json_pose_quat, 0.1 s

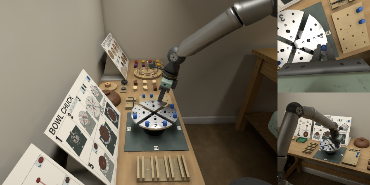R 620 -169 114, 25 -7 -96, -27 -96 0, 15. Base. Camera 715 541 556, 1 -87 -50, -100 0 -2
{"arm": {"position": [0.620, -0.169, 0.114], "rotation": [0.019, 0.982, -0.133, 0.132], "gripper": 0.015}, "base": [0.000, 0.000, 0.000]}

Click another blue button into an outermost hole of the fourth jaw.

{"arm": {"position": [0.620, -0.169, 0.108], "rotation": [0.018, 0.982, -0.133, 0.131], "gripper": 0.000}}
